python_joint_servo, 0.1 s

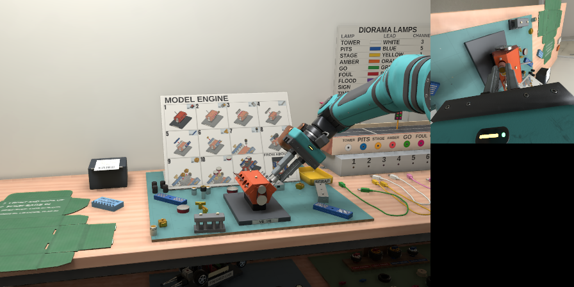R joints -12 6 102 45 82 -18, 639 283 118, -23 66 -71, -23 67 70, 15. Camera -433 289 473, 96 15 -24, 15 -99 -1
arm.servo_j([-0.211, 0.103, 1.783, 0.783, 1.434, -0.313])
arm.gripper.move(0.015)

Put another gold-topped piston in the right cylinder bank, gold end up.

arm.servo_j([-0.215, 0.103, 1.789, 0.784, 1.427, -0.314])
arm.gripper.move(0.008)
